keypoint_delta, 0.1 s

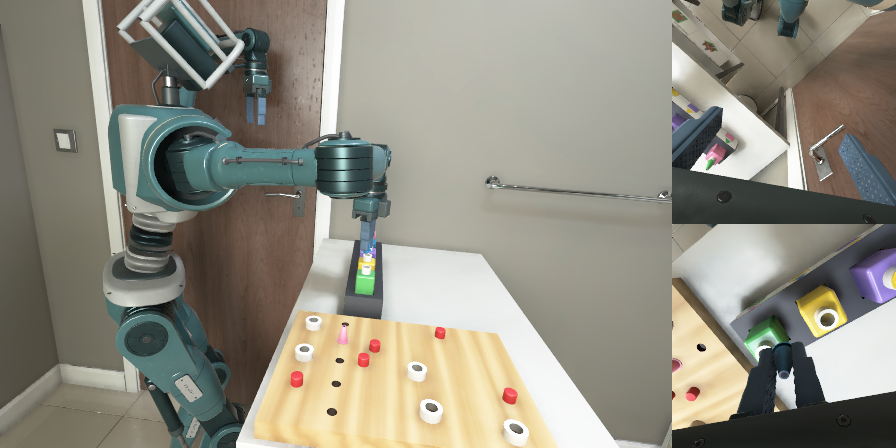R 96 311 860, 0 100 -1, 42 1 91, 16. L -233 51 1146, 0 100 0, -45 0 89, 110. Base. Camera 479, 2 29 96, 100 -7 0

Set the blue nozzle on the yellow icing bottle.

R508508540504500508498499495 L500500500 B500500500
